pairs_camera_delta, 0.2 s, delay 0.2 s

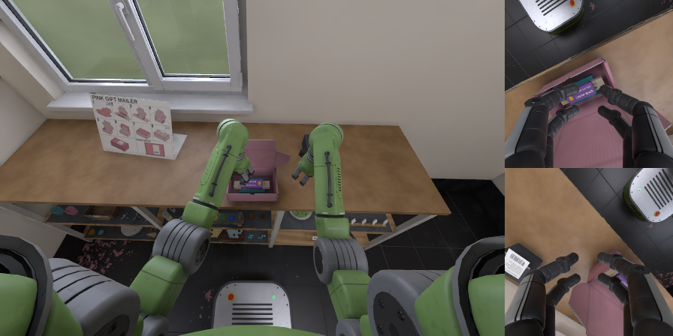R 203 29 755, 0 44 90, -71 63 -31, 27, tips 19 -22 147, 18 20 147, -18 21 147, -18 -22 146. L -54 32 762, 1 51 86, -88 -40 25, 29, tips 18 23 147, 18 -22 146, -18 -23 147, -18 23 146. Base. Head 0 54. Camera 1625, 0 -58 -81

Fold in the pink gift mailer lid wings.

R: position x=-38 y=-65 z=+13 rotation rx=-1.8 ry=-9.2 rz=-18.2 grip=+5 thumb thumb_x=+0 thumb_y=-1 thumb_z=+0 index index_x=+0 index_y=+4 index_z=+0 middle middle_x=+0 middle_y=+3 middle_z=+0 ring ring_x=+0 ring_y=-2 ring_z=+0 | L: position x=-76 y=-59 z=-17 rotation rx=+0.5 ry=+16.8 rz=+29.3 index index_x=+0 index_y=+0 index_z=+0 middle middle_x=+0 middle_y=+0 middle_z=+0 ring ring_x=+0 ring_y=+0 ring_z=+0 | base forward=+0 left=+0 turn_left=+0.0
